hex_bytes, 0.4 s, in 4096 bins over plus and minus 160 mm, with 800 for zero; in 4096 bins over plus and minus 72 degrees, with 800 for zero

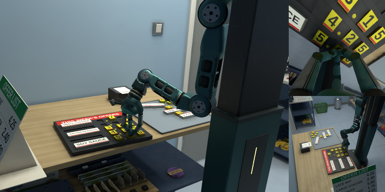R -31 551 1141, -1 100 0, 76 0 65, 0, tips 0 -7 152, 6 3 152, -6 3 152. Base. Camera 1377, 2 32 95, 100 -5 0

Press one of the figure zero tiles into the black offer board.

7A49EA78F8017FD8E9E9E8008008007F37FA7F98087FF7F3800800800
